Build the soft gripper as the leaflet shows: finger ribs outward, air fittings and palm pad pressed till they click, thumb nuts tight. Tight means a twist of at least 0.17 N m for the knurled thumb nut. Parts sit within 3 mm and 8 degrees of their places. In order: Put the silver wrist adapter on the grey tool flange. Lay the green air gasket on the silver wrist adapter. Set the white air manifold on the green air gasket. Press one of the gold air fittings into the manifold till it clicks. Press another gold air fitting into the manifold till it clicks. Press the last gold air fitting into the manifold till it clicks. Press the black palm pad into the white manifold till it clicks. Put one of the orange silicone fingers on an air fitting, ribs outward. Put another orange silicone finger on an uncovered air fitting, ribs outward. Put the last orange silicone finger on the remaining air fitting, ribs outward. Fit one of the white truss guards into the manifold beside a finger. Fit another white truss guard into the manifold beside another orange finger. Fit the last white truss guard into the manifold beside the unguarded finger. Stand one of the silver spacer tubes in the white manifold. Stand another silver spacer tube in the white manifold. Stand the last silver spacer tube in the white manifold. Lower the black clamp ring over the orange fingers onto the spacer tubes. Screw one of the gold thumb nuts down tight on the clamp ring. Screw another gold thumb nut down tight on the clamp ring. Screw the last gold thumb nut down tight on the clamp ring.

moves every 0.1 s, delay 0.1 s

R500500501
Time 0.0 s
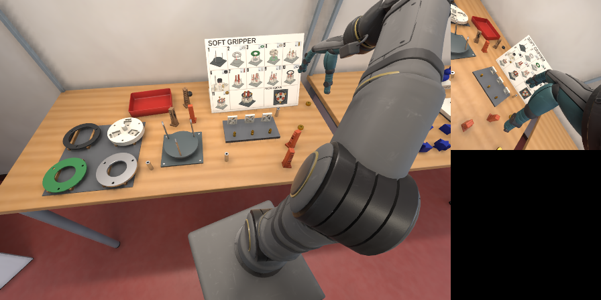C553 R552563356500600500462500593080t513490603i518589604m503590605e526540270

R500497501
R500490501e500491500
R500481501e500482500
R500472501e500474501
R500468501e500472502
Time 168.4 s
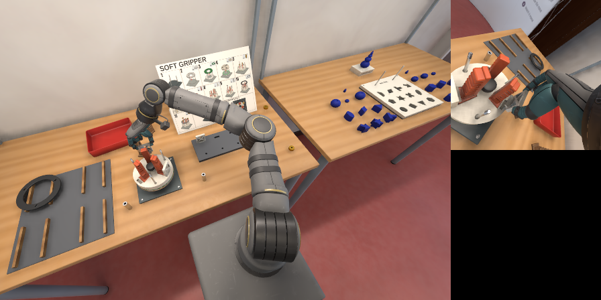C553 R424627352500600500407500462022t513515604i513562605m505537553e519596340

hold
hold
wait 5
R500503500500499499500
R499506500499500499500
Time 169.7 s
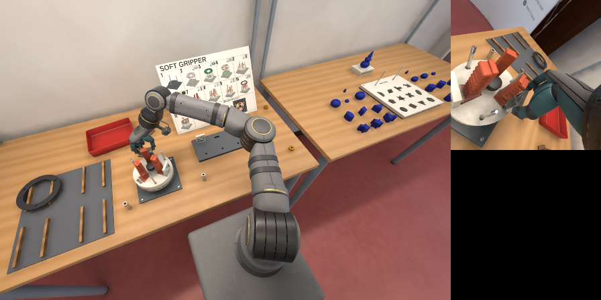C553 R424632351501600499407501462022t513515604i513562605m505537553e519598340

hold
R500503500
hold
hold
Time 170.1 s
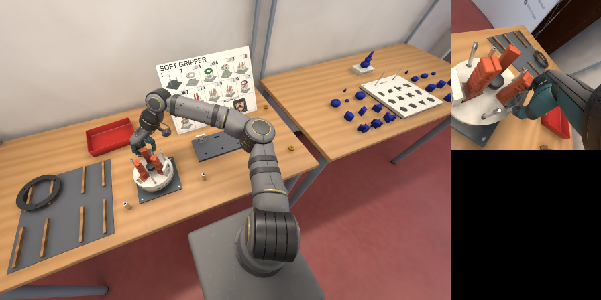C553 R424634351502600499407501462022t513515604i513562605m505537553e519599340

hold
Rt500505499i500495499
Rt500501500i500500501
Rt500499500i500501500
Rt500499500i500502500
Rt500498500i500502499
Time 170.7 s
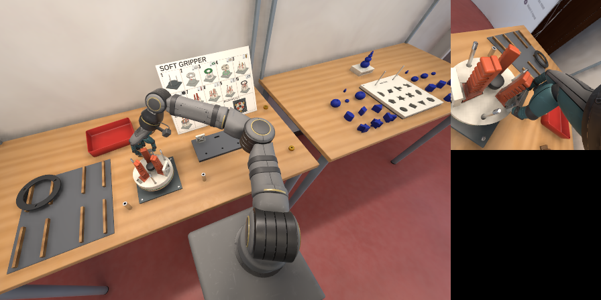C553 R424634351502600499407502462025t513513604i512564606m505537553e519599340

Rt500497500i500503500
Rt500492500i500508500m500500503
Rt500494500m500500505
Rm500499506
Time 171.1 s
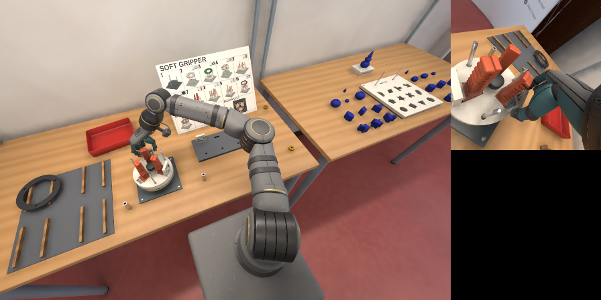C553 R424634351502600499407502462032t513509604i512569605m505537555e519599340

Rm500500505
Rm500500504
hold
Rm500500502
hold
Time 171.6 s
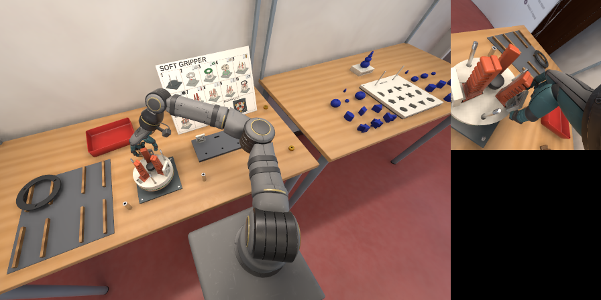C553 R424634351502600499407502462036t513506604i512573605m505536562e519599340

R501493500
R501481500
R506469504
R514462509
R527468518500500501500e515491499
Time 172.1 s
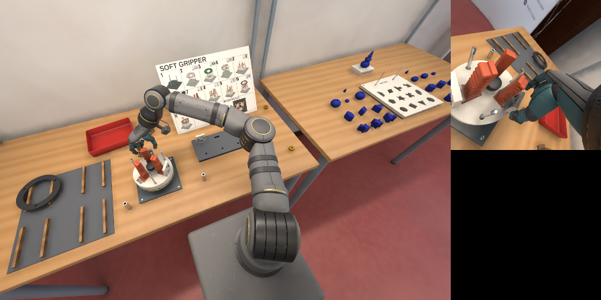C553 R424630352502600499407502462036t513506604i512573605m505536562e519597340

R541486527e526502500
R550504534e533512500
R553516536
R551520534
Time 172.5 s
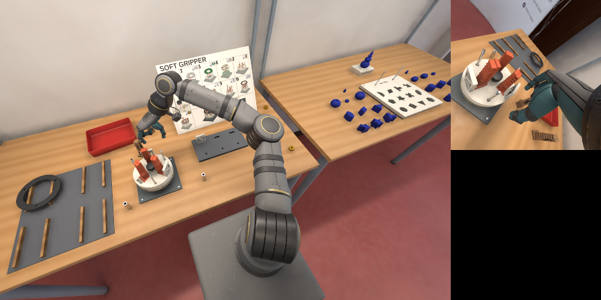C553 R435623359501600499407501462036t513506604i512573605m505536562e526596340

R548521532500499500500
R545521530
R543520528e522514495
R540519527501500500500e519513495
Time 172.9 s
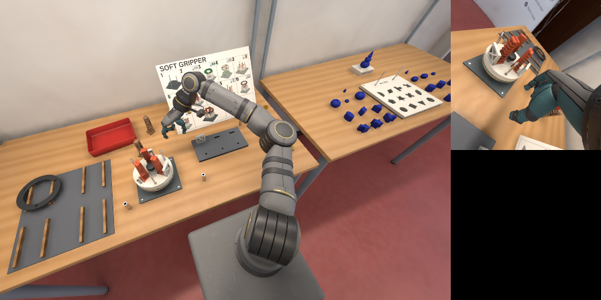C553 R450630370500600499408500462036t513506604i512573605m505536562e535600339

R538517525e515513497
R535516524e512510497
R531514521500500500500
R525512517
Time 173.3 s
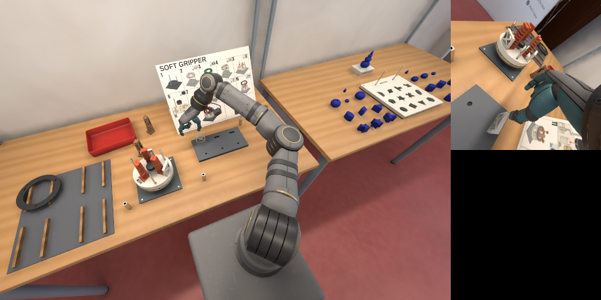C553 R463636378500600500408500462036t513506604i512573605m505536562e540604337

hold
hold
R502500501
hold
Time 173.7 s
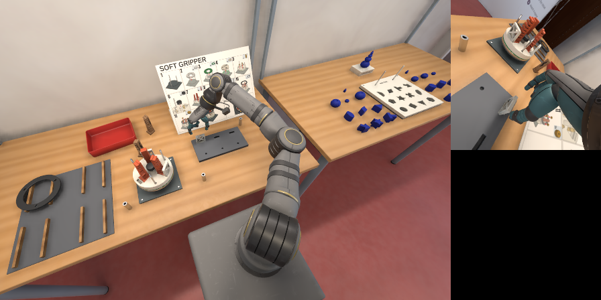C553 R469639382500600500408500462036t513506604i512573605m505536562e542606337

hold
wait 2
R501507501
R501514501
R501520501500501500500
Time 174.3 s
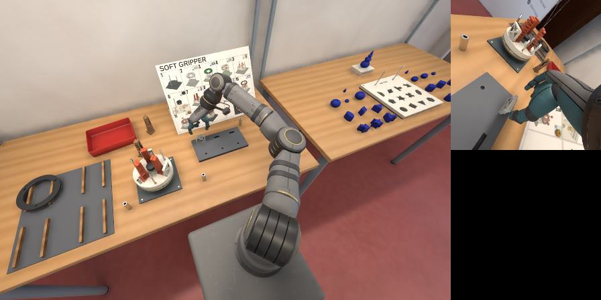C553 R469640382500600500408500462036t513506604i512573605m505536562e542606337

R500521501
R500518500
R500514500
R500509500
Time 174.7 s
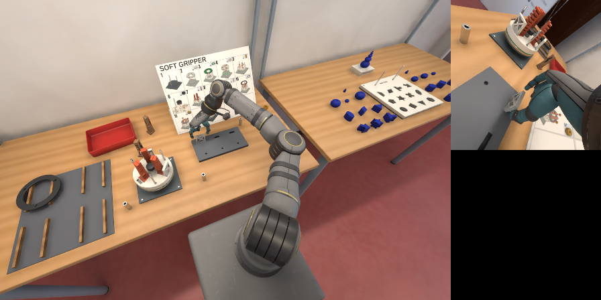C553 R469646382500600500407500462036t513506604i512573605m505536562e543608337

hold
hold
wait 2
Rt500506500i500495500
hold
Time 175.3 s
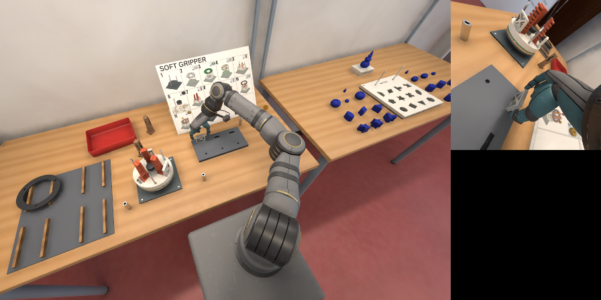C553 R469648382500600500407500462036t513506604i512573605m505536562e543609336

hold
Rt500505500i500495500
Ri500495500
Rt500504500i500495500
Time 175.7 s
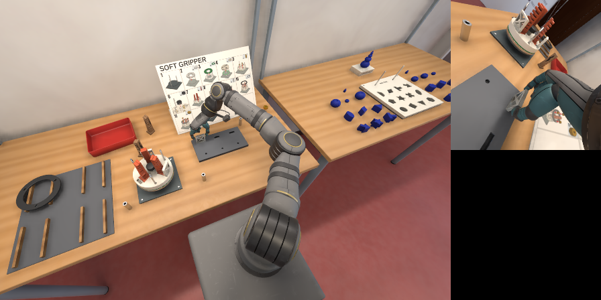C553 R469648382500600500407500462027t513512604i512567605m505536562e543609336

Rt500504500i500495500
Rt500500501i500498500
Rt500504499i501495499m500500499
Rt500509499i501491499m500500497
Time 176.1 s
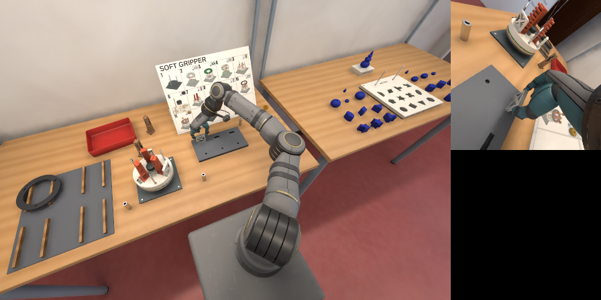C553 R469648382500600500407500462024t513513605i512564606m505536562e543609336

Ri501491498
Rt501510499i501490499m500500497
Ri501490498m500500497
Rt501510498
Rm500500497
hold
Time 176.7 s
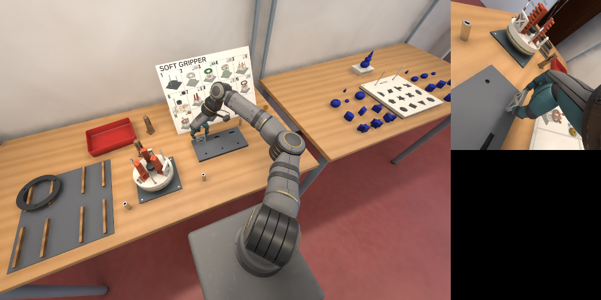C553 R469648382500600500407500462022t513515604i513563605m505537557e543609336

hold
Rm500500498
R500493500
R500482500
R497470496500502500500m500501498e501489500
R491461490500505500500e504486499
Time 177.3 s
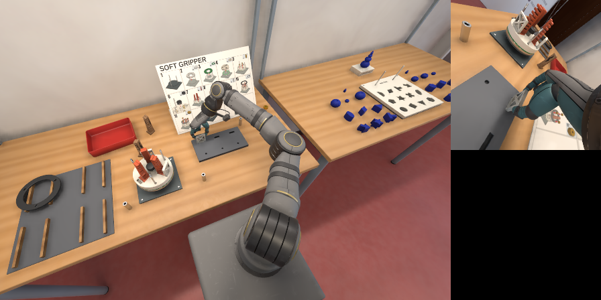C553 R469646382500600500407500462022t513515604i513563605m505537554e543608336

R484456481500510500500e506483498
R477454473500514500500e509478496
R472455466500517500500e511476494
R468454462500519501500e507472495
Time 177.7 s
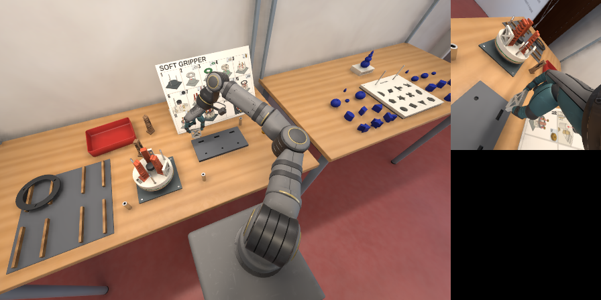C553 R465633378500600500404500471023t513515604i513563605m505538553e544602336

R465456459500521501500e505469494
R464457458500522501500e500466494
R463459456499523501500e495461493
R462462455499523501500e488459493
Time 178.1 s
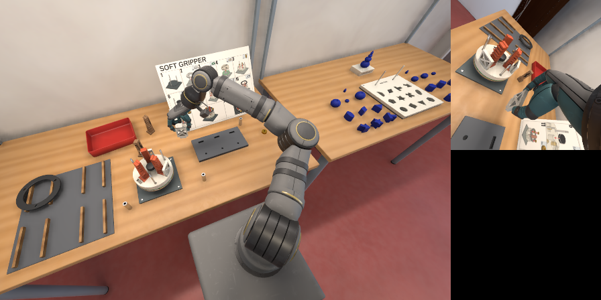C553 R454619365500600501400500493023t513515604i513563605m505538553e546593334

R461465454499523501500e483456491
R460469453500524501500e479454488
R460474453500524500500e474453485
R460478453500525501500e469453482
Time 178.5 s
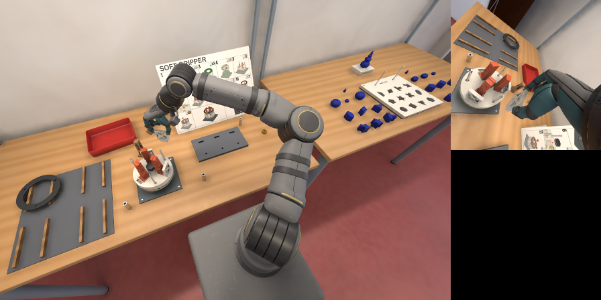C553 R442607351500600500402500519023t513515604i513563605m505538553e542579331

R460486453499524501500e465456480
R460495453499524501500e461459478
R463509457500522501500e460466478
R469525464500519501500e463475481
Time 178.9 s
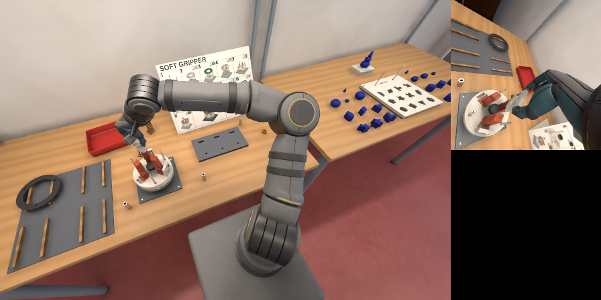C553 R429602336501600500410500544023t513515604i513563605m505538553e531564325

R478538475500514501500e470485487
R487546485500509501500e479494494
R494546493e486500500
R499543498
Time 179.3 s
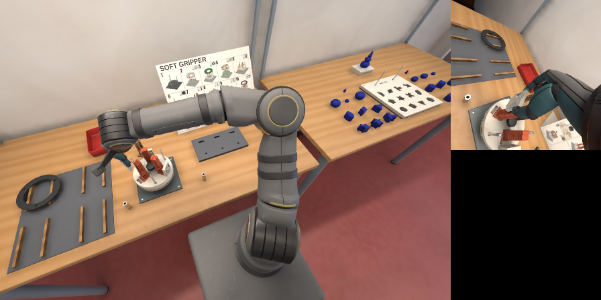C553 R420612326500600500420500560023t513515604i513562605m505538553e521558321

R502539501
R504535504
R504527504
R503516504
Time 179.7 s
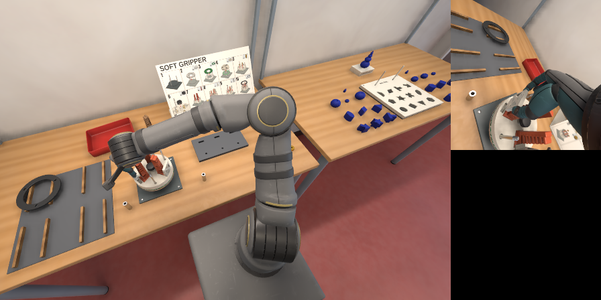C553 R420625326500600500421500561023t513515604i513562605m505538553e518559321

R502507502
hold
hold
hold
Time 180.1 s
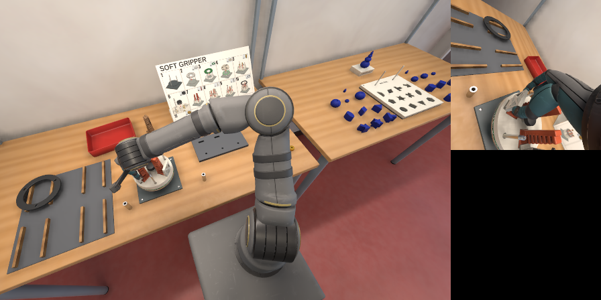C553 R420630326500600500421500561023t513515604i513562605m505538553e518559322

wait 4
R501503502498501499500
R500506502497501498500
R500509502
R500509501
R500508501
